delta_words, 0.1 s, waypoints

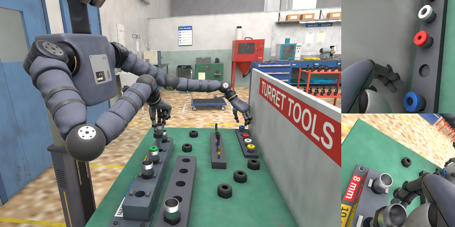R -63 321 882, 0 100 0, 41 0 91, 31, tips 14 20 124, 23 66 125, 6 66 126, -10 43 56, -22 42 51. L 388 423 1183, 22 96 15, -56 0 83, 45, tips 15 -17 124, 24 -77 125, 6 -77 125, -10 -40 66, -22 -39 60. Base. Camera 494, -1 29 96, 100 4 0

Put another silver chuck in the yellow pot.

R left 2 down 2 away 1 cw 1 close 14t502526493i499489497m500486494r500500500l500500500 L down 5 tipaway 0 open 1t500501500m500500500r500500500l500500499 B500500500
